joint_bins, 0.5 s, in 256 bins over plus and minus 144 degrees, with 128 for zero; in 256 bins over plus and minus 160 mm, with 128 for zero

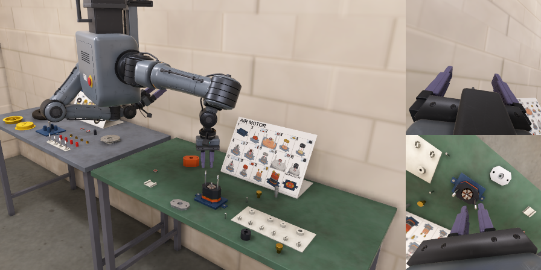R joints 82 67 -109 132 -72 -19 88, 301 -299 1024, 0 0 -100, -90 45 0, 24. L joints -52 -6 1 138 -7 35 -4, 329 233 1246, 86 0 51, 0 -100 0, 94. Torso joints 587. Base. Camera -401 -1396 1640, 49 80 -35, 85 -52 2

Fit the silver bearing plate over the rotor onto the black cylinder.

119 130 120 134 137 112 90 198 128 128 128 128 128 128 128 255 129 128 128 128
